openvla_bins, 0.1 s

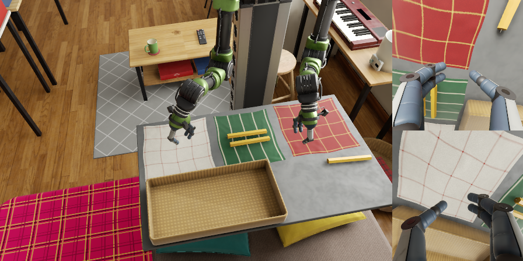R -57 32 1274, 6 63 78, 79 -51 35, 38, tips 0 -28 145, 12 26 147, -12 27 147. L 439 20 1272, 5 62 78, 22 76 -62, 44, tips 0 31 145, 12 -30 147, -12 -30 146. Base. Camera 1115, -5 -63 -78

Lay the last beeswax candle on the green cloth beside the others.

128 128 128 128 128 128 76 128 128 128 128 128 128 128 128 128 147 133 123 127 128 125 88 128 128 128 128 128 128 128 128 128 128 128 128
